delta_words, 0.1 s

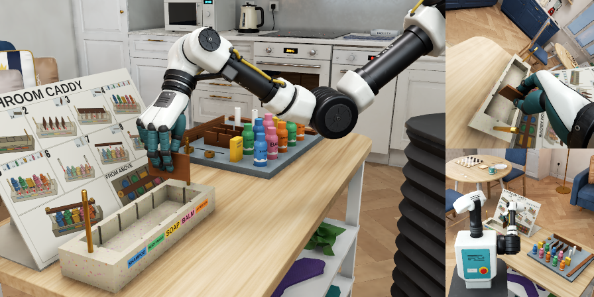R -107 308 824, -2 100 -4, -46 -4 -89, 0, tips 15 39 124, 24 53 125, 6 54 125, -10 43 56, -22 42 51. Base. Camera 429, 0 32 95, 100 1 0

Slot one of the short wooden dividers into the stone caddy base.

R down 26 near 2 tipnear 1t502520491i497490496m499490495r500500500l500500500 B500500500
